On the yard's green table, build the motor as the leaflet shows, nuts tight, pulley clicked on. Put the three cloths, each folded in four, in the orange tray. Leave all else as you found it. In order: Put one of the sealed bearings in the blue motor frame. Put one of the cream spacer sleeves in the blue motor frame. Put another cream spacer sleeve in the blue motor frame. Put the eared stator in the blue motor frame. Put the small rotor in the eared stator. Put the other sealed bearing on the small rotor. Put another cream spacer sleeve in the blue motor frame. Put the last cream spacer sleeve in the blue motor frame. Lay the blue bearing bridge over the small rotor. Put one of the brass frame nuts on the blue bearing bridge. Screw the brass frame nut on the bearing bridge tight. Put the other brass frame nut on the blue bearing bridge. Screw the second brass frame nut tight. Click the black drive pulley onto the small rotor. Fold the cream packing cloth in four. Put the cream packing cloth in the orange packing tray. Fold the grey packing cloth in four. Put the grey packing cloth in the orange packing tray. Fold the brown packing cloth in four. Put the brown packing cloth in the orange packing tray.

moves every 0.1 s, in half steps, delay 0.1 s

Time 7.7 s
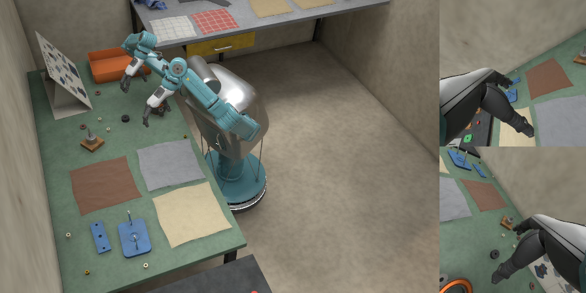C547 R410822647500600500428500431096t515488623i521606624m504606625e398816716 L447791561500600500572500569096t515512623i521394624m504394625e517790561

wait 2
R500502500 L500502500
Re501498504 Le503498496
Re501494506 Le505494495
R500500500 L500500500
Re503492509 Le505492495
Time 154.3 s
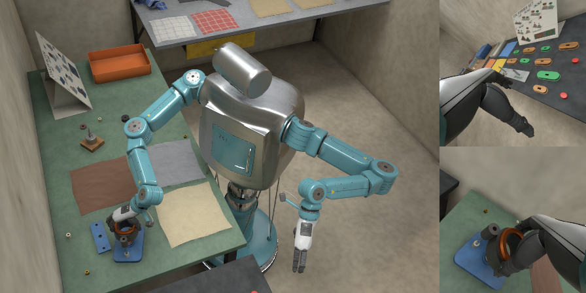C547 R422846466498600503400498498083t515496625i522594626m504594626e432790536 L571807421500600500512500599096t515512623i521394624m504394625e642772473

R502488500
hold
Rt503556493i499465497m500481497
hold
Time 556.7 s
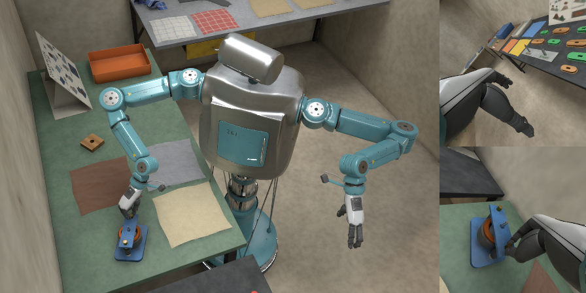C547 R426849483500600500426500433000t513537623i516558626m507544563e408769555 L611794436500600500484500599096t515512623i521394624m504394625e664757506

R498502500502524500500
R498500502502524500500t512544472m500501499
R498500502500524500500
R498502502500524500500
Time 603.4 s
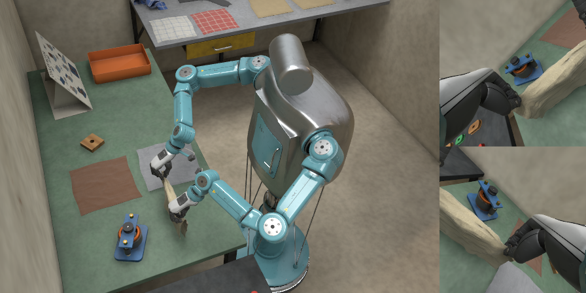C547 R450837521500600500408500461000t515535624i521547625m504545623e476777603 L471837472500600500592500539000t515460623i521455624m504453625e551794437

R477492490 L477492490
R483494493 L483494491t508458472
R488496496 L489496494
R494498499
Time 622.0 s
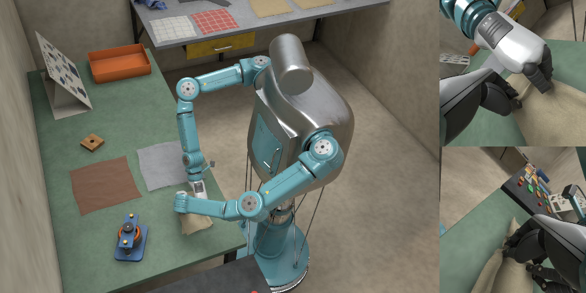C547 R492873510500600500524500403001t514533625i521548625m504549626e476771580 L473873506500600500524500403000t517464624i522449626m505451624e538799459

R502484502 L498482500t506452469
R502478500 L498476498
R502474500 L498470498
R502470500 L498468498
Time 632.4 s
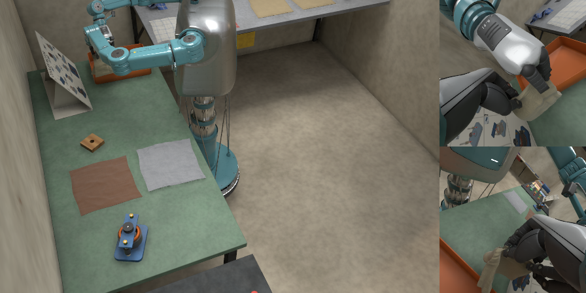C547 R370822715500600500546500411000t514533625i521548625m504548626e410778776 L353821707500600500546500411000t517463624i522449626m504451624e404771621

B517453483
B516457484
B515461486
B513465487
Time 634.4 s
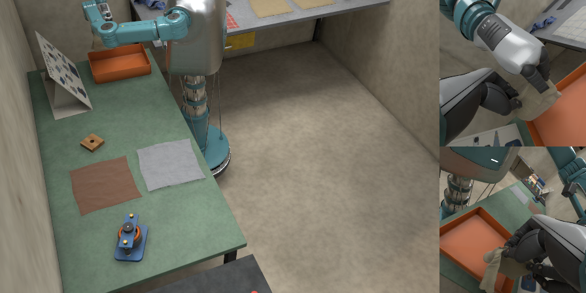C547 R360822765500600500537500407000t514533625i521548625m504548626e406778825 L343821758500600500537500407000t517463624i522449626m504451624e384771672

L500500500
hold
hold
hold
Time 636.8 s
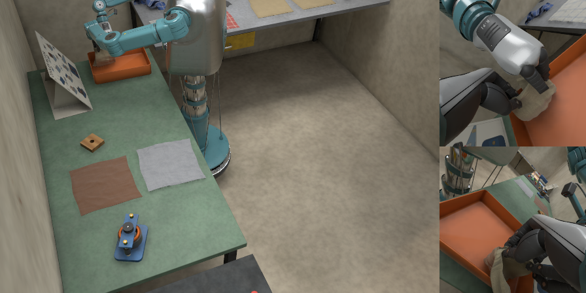C547 R360849760500600500537500407000t514533625i521547625m504548626e407790816 L342848753500600500537500407000t517463624i522449626m504451624e388784672

R511522467e500506488 L511522467
R511522467 L511522467
R511522469 L511522469
R513524470 L511524469
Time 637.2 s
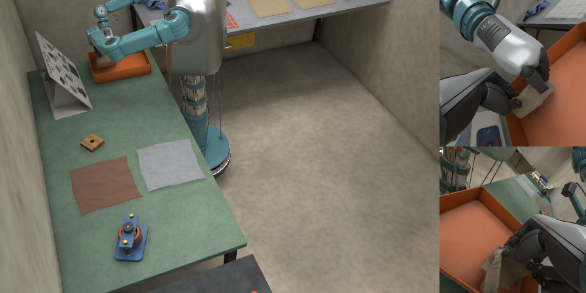C547 R362853754500600500537500407000t514533625i521547625m504548626e407792814 L344853747500600500537500407000t517463624i522449626m504451624e389786667

R513524470 L511526469
R511526471 L511526469
R511528471 L511528471
R510528473 L510528473
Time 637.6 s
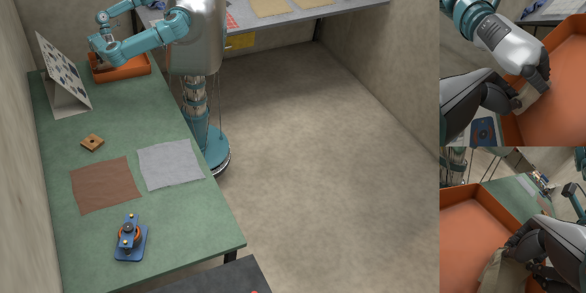C547 R364858747500600500537500407000t514533625i521547625m504548626e407795810 L346858741500600500537500407000t517463624i522449626m504451624e391789661

R510528473 L508528473
R508530477 L508530475
R507530479 L508528477
R507526481 L507526481
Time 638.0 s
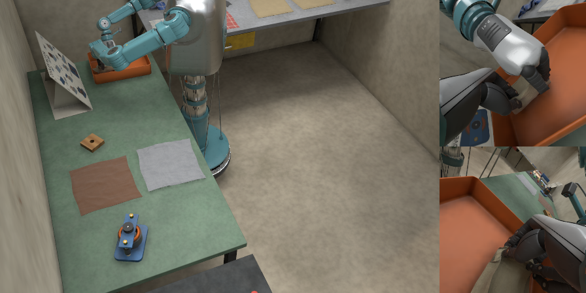C547 R366865741500600500537500407000t514533625i521547625m504548626e408798803 L349865735500600500537500407000t517463624i522449626m504451624e393793656

R507520483 L504520485
R504516488 L504516486
R504512490 L504512490
R503510494 L503508492
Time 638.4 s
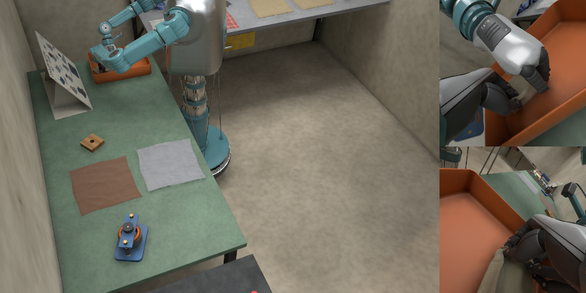C547 R368869738500600500537500407000t514533625i521548625m504548626e409800800 L350869732500600500537500407000t517463624i522449626m504451624e395794654

L501504496
R500504500
hold
R500502500
Rt509552469i495468479 Lt506453471i495535478
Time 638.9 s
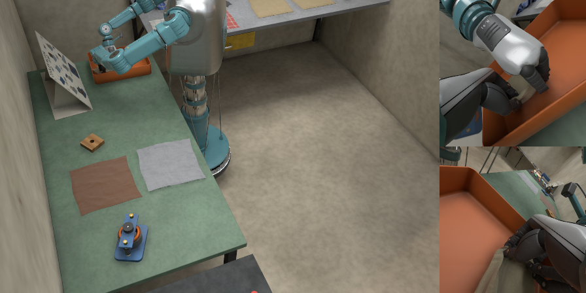C547 R368869738500600500537500407000t514533625i521548625m504548626e409800800 L350869731500600500537500407000t517463624i522449626m504451624e395794654

Rt506541480i497479488m501490493 Lt504464481i497525486m501507495
Rt502515495i499503499m500507498 Lt500490496i499499499m500492500
Rt501495499i500515500m500517500 Lt499509500i500485499m500482501
Rt501491500i500520500m501518500 Lt498514500i500483499m499481501
Rt501487500i500518499m501516500 Lt498517501i500484498m499484501
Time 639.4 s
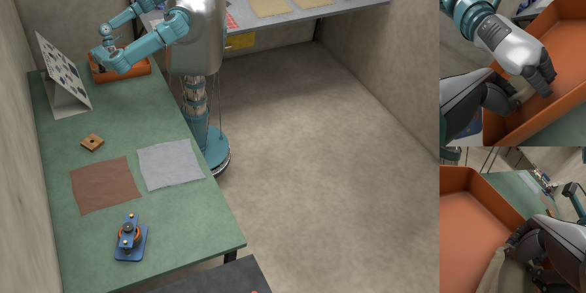C547 R368870738500600500537500407009t514534623i521557625m504559625e409800800 L350869731500600500537500407009t516464623i521441625m504439624e395794654

Rt501492501i500510500m500507500 Lt499508501i500493500m500495501
Rt500498500i500502500m500501500 Lt500502501i500499501
Ri500498501 Lm500502500
Rt500501500 Li500502500m500502500
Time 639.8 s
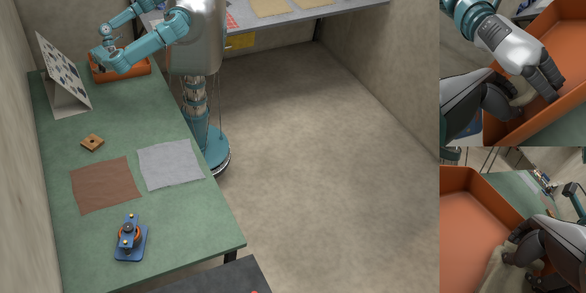C547 R368870738500600500537500407030t515524624i521570625m504569625e409800800 L350869731500600500537500407031t515476624i521430625m504430626e395794654

R500498500 Lt500499500
hold
R500498500 L500498500
R500496500 L500496500
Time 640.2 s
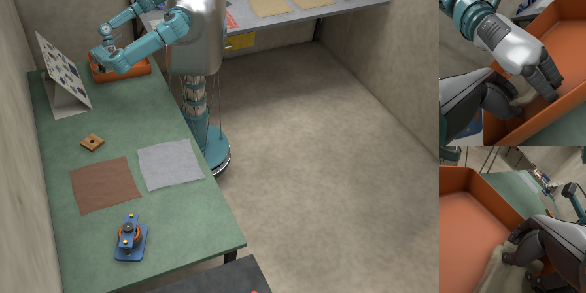C547 R368869738500600500537500407028t515525624i521569626m504568625e409800800 L350869731500600500537500407028t515475625i521432625m504432625e395794654

R500494500 L500494500
R500490500 L500490500
R500486500 L500486500
R500480500 L500480500e495484495
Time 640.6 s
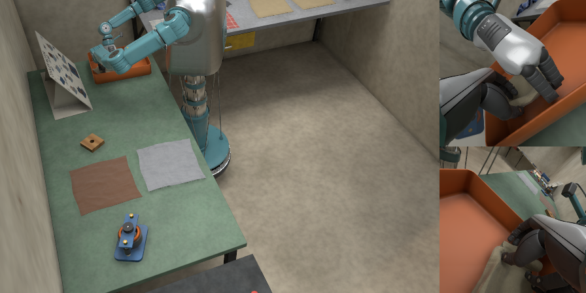C547 R368868738500600500537500407028t515525624i521569626m504568625e409800800 L350868731500600500537500407028t515475625i521432625m504432625e395794653

R500474500 L500474500
R500464500 L500464500
R500458500 L500456500
R498448500e489476520 L500448500
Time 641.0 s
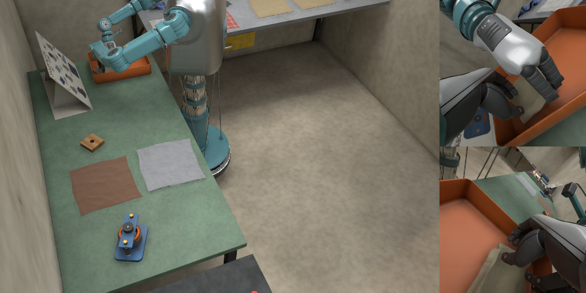C547 R368860738500600500537500407028t515525624i521569626m504568625e408797804 L350860731500600500537500407028t515475625i521432625m504432625e394789651

R500442500e488472522 L500442500
R500438500 L500440500
R500438500 L500438500
R500442500 L500442500
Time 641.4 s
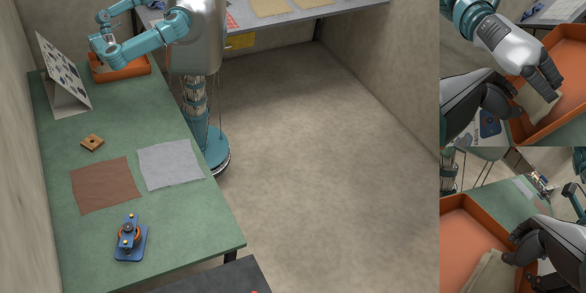C547 R368847738500600500537500407028t515525624i521569626m504568625e405791808 L350847731500600500537500407028t515475625i521432625m504432625e392783648

R500446500 L500446500
R500454500 L500454500e495472493
R500466500 L500466500
R500482500 L500482500
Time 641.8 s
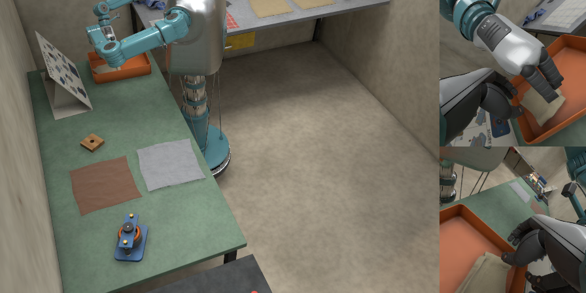C547 R368837738500600500537500407028t515525624i521569626m504568625e404787810 L350837731500600500537500407028t515475625i521432625m504432625e391778646

hold
R498500500
L500500500
hold
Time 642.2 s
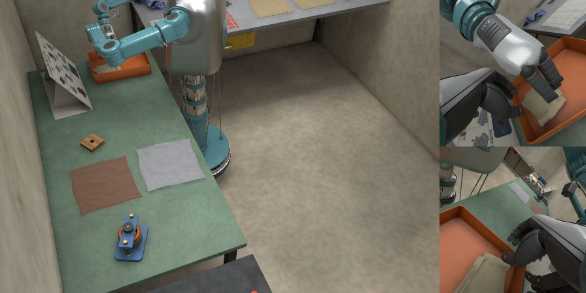C547 R367837738500600500537500407028t515525624i521569626m504568625e404787810 L350836731500600500537500407028t515475625i521432625m504432625e391778646

hold
B498503501
B495509504
B492516507
B489522510
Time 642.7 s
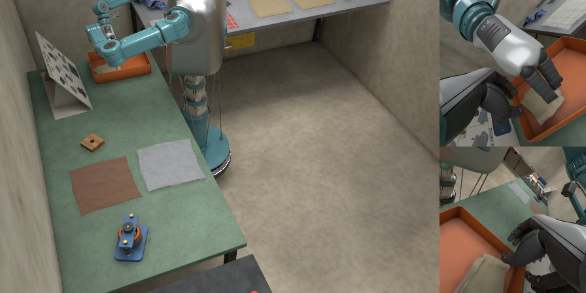C547 R368837736500600500537500407028t515525624i521569626m504568625e404787808 L350836730500600500537500407028t515475625i521432625m504432625e393778644

B485528513
B482534516
B480539518
B477543519
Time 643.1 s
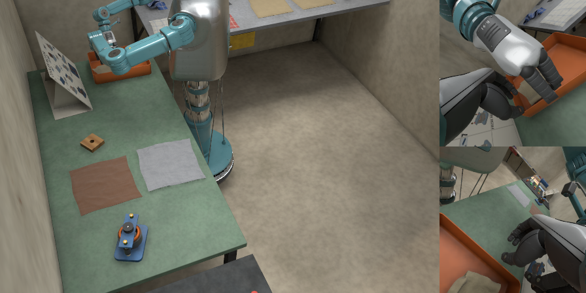C547 R374837716500600500541500409028t515525624i521569626m504568625e407787786 L357836709500600500542500409028t515475625i521432625m504432625e404778622

B474547521
B472551524
B470555526
B469557526
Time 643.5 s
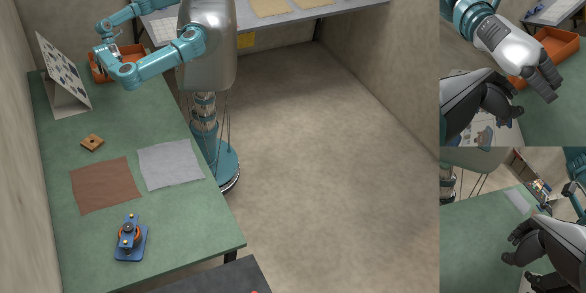C547 R383837690500600500547500412028t515525624i521569626m504568625e412787766 L367836682500600500547500412028t515475625i521432625m504432625e417778602

B468559527
B467561528
B466562528
B466562528
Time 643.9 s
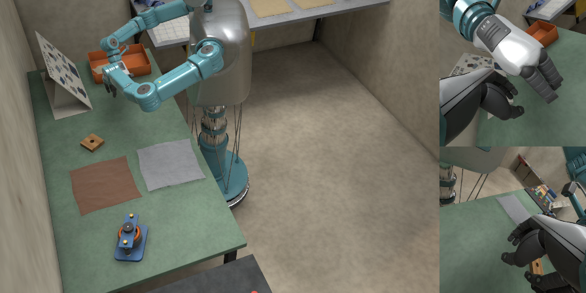C547 R399837655500600500554500416028t515525624i521569626m504568625e421787732 L383836645500600500554500416028t515475625i521432625m504432625e441778569

B467561528
B468559528
R500500502 B468558527
B469556526
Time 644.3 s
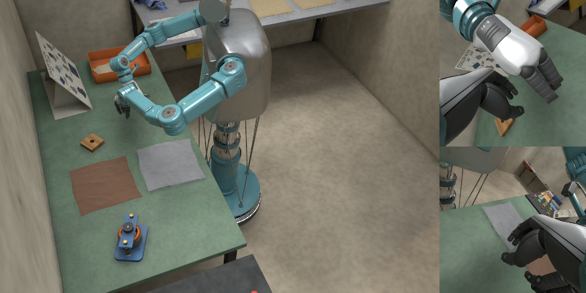C547 R419837619500600500561500421028t515525624i521569626m504568625e434787699 L404836608500600500561500421028t515475625i521432625m504432625e467778538

B471553525
B474549523
B476545521
B478541518
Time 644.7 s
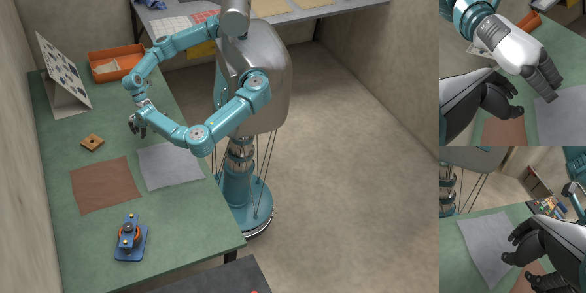C547 R441837587500600500568500427028t515525624i521569626m504568625e450787665 L426836575500600500568500427028t515475625i521432625m504432625e499778508

B481536516
B484531514
B487525512
B490519509
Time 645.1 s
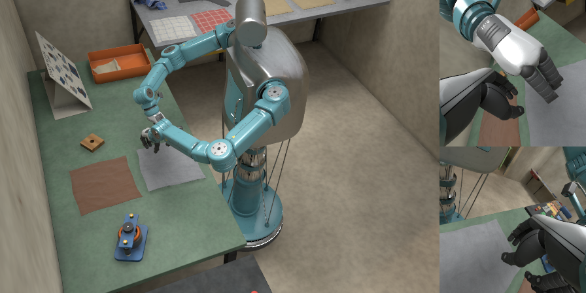C547 R453837571500600500571500430028t515525624i521569626m504568625e457787652 L440836558500600500571500430028t515475625i521432625m504432625e512778497

B493512506
B497506502
hold
hold
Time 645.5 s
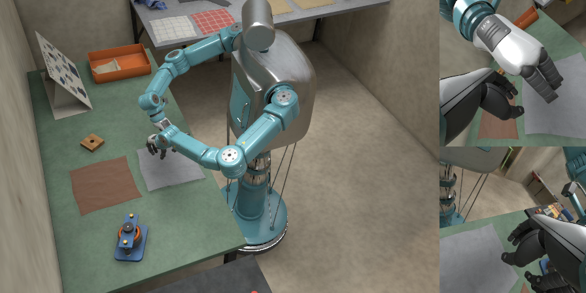C547 R459837564500600500572500431028t515525624i521569626m504568625e461787645 L446836551500600500572500431028t515475625i521432625m504432625e519778491

hold
hold
hold
hold
